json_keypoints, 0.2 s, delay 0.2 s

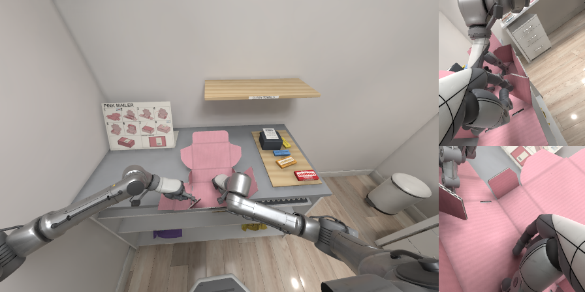R 519 -57 7, 0 1 -100, 89 45 1, 25, tips 15 22 122, 17 79 123, 7 47 80, -11 43 71. L 483 128 42, 1 -15 -99, -2 99 -15, 0, tips 27 -85 102, 31 -118 131, 5 -44 70, -11 -41 63. Base. Head -7 42. Camera 135 -10 680, 73 -9 -67, -12 -99 0
{"right": {"points": [518.6, -57.7, 126.6, 499.3, -67.1, 6.4, 539.0, -46.9, 6.8], "thumb": [15.0, 22.2, 122.2], "index": [16.8, 78.7, 123.4], "middle": [6.7, 47.2, 80.1], "ring": [-11.0, 43.3, 71.2]}, "left": {"points": [482.4, 145.9, 160.9, 483.0, 138.1, 40.7, 483.4, 118.4, 43.7], "thumb": [27.2, -85.4, 101.8], "index": [30.7, -117.9, 131.2], "middle": [5.4, -44.0, 69.7], "ring": [-10.9, -41.1, 63.0]}, "base": [0.0, 0.0, 0.000], "head": [-0.120, 0.739]}

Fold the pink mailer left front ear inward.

{"right": {"points": [519.2, -57.1, 118.9, 495.8, -68.9, -1.0, 540.9, -45.8, -1.3], "thumb": [15.0, 21.2, 123.2], "index": [15.9, 88.1, 126.5], "middle": [6.6, 46.8, 81.0], "ring": [-10.8, 43.4, 71.7]}, "left": {"points": [465.7, 126.1, 147.4, 466.6, 118.0, 27.2, 467.0, 98.2, 30.2], "thumb": [27.1, -85.3, 101.8], "index": [30.8, -120.2, 130.3], "middle": [5.5, -43.9, 68.9]}, "base": [0.1, 0.0, -0.001], "head": [-0.117, 0.740]}
